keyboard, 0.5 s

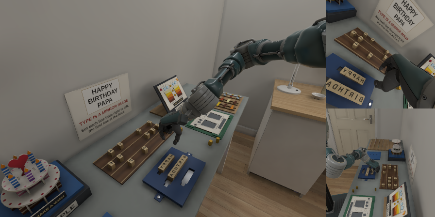R 27 410 477, -1 100 -1, -85 0 53, 21, tips 15 21 124, 15 72 125, 7 43 74, -10 41 66, -21 40 59. Base. Camera 1284, 0 49 87, 100 -1 0

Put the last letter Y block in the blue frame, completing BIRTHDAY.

> a5 f8 w107 q1 l1 x1
